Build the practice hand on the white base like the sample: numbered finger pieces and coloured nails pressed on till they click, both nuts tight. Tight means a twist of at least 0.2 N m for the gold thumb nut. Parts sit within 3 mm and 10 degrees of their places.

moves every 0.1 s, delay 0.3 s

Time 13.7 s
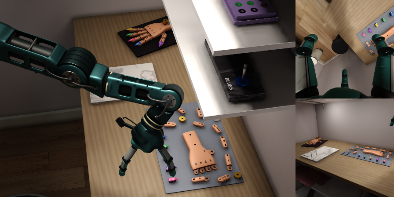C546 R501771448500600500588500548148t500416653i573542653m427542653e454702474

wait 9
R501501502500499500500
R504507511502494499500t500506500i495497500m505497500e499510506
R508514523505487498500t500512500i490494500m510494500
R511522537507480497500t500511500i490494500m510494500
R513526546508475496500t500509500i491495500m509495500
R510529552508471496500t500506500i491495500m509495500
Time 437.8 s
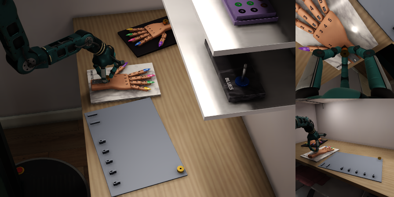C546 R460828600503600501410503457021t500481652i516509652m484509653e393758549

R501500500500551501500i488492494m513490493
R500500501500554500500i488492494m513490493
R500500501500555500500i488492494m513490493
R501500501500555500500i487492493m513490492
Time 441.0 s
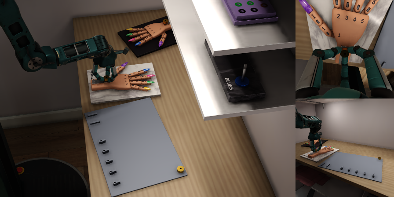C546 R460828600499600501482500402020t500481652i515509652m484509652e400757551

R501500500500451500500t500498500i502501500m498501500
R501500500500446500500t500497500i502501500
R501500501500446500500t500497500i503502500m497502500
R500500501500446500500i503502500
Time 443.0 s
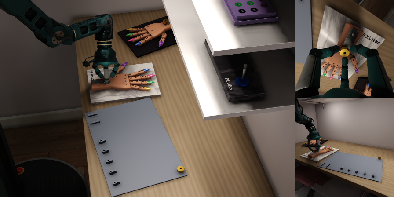C546 R460828600500600500471500596033t500475652i521512653m478513653e411751570

R499501499500446499500
R499500499500446499500
R500500500500448500500
R500500500501453500500
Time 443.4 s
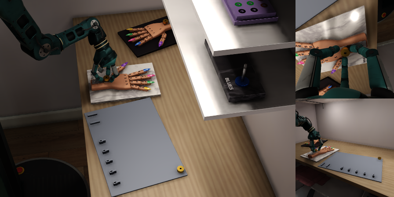C546 R460828600500600500410500544033t500475652i521512653m478513653e400756558

R500500500501459500500t500502500i497498500m504498499
R501500499500474499500t500505500i495497500m505497499
R501500499500492499500m505497500
R500500500500515501500t500504500i495497500m504497500
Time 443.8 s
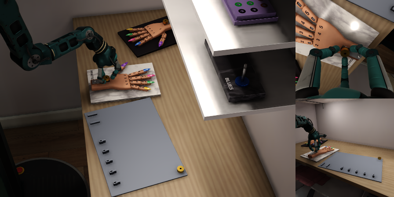C546 R459828600500600500404500472033t500475652i521512653m478513653e395758550

R499500500500534501500t500504500i495497500m501500500
R500500500500545500500t500505500i499499499
R501500500500551499500t500503499i496498498m505497498
R501500501500554500500t500506497i491495495m511493495
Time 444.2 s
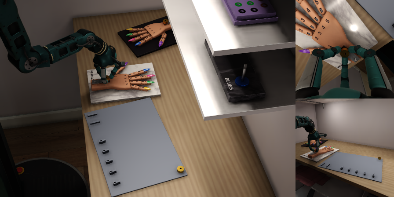C546 R459828600499600500404499474023t500480652i517510653m483510653e396757552

R500500501500555500500t500510495i485492492m516491492
R500500500499555500500t500510495
R500500500499555500500i485492492
R500499500500555500500
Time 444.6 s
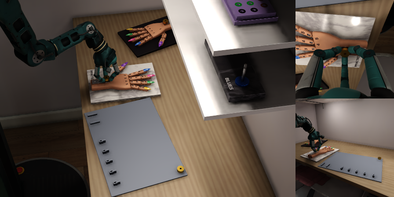C546 R460828600500600501412500548021t500482652i516509653m484509652e403755561

R500499501500555501500
R501499501500554501500
R501499501500554500500
R501499501500554500500
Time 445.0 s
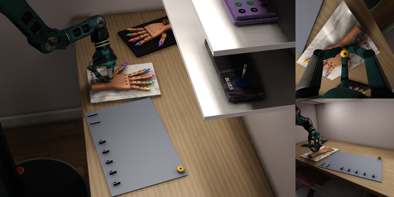C546 R460829600501600500476500597020t500482652i516509652m484509652e414749572

R501499501500555500500
R501499501501555500500
R501499500501555500500
R501499500501554500500
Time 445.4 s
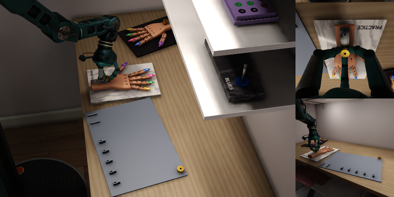C546 R460829600500600499554501584020t500482652i516509652m484509652e425742575

R501499500500554500500
R501499500500554500500
R501499500501555499500
R501499500501555499500
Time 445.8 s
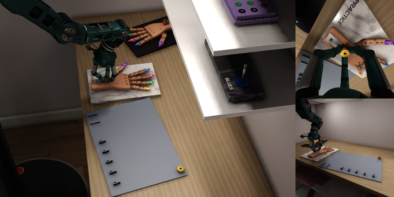C546 R459829600500600499598500518020t500482652i516509652m484509652e426744569

R501499500501555500500
R501499500500555500500
R501499500500555499500
R501499500500554499500
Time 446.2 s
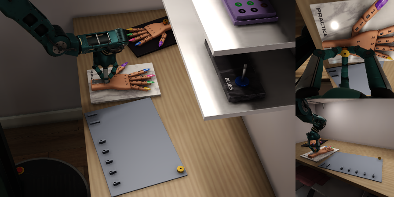C546 R459829600500600500580500440020t500482652i516509652m484509652e417751559

R501499499500554499500
R501499500501542499500
R501499500501520499500
hold
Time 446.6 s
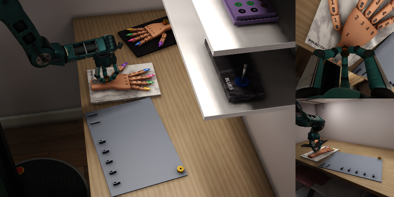C546 R459829600499600500510500401020t500482652i516509652m484509652e403756552

hold
Rt500507496i489494494m510495495
R501499500500494500500t500502499i496498499m504498499
R501499499500475500500t500499500i501500500m499500500
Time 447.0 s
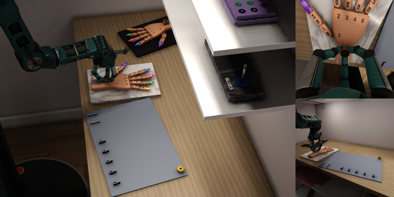C546 R460829600500600501482501402020t500482652i516509652m484509652e400757551

R501500499499456500500t500499500i501501500
R501501500500447500500t500498500i502501500m499501500
R500501500500445501500t500498500i502501500m499501500
R499500500500444501500t500496500i504503500m496502499
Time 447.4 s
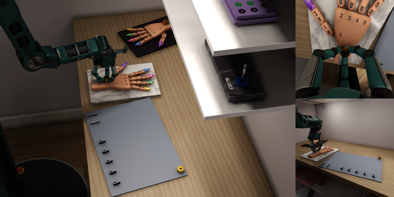C546 R460828600500600500506500400023t500481652i517510653m482510653e405756553

R498500500500444501500t500495500
R499500500500445501500
R499500500499446501500t500499500
R499499500499445501500
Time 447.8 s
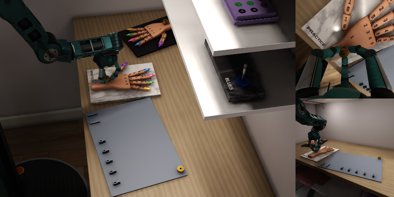C546 R460829600501600500577500436029t500477652i519511653m480511652e419750560

R499499500499446501500
R500499501500446500500
R500500501500446500500
R499500500500446500500
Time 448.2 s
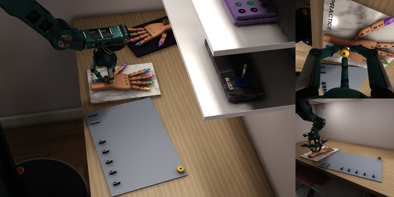C546 R460829600500600500599500513034t500475652i521512653m478513652e427743570

R499499500500446500500
R499500500499446500500
R500500500499446500500
R500500500500446500500
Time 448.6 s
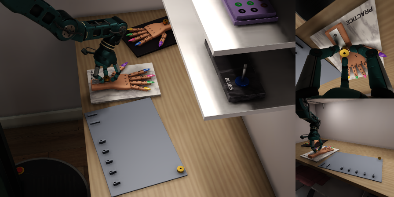C546 R460829600500600500567500574033t500475652i521512653m478513652e426742575

R499500499500446500500
R499500499500446499500
R499500499500446499500
R499500499500446500500
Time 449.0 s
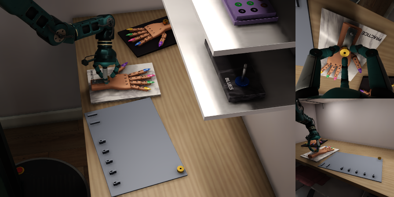C546 R460829600500600500481500598033t500475652i521512653m478513652e413750571

R500500500500446500500
R500501499500446500500
R500501499501447500500
R500500500501451500500
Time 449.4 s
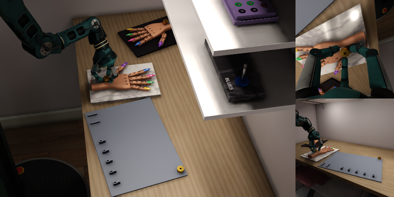C546 R460828600500600500415500553034t500475652i521512653m478513652e402755560

R500500500501455500500
R500500500500466499500t500505500i495497499m503498500
R501500499500482499500
R500500499500504500500t500505500i495497500m503498500
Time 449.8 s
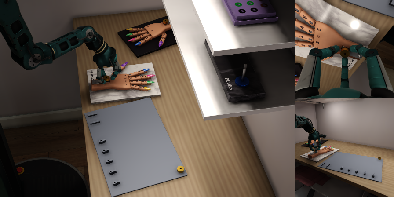C546 R460829600500600500402500480034t500475652i521512653m478513652e395757551

R499500500500526501500t500505500i496498500m504498500
R500500501500540500500t500505500i496498500
R500500501500548499500t500499500i501500500m504498501
R500500500500553500500t500502499i497498498m502499499
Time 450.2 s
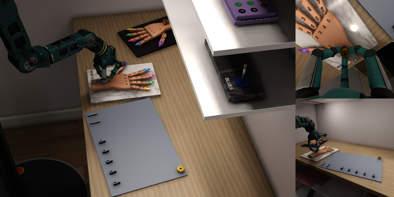C546 R460829599500600500406500467025t500480652i517510652m481511652e395757551

R500500500500555500500t500507497i492495496m507496497
R501500500499555500500t500512495i487492494m511494494
R501500501500555500500t500512495i486492493m513492493
R501499502500555500500t500511495
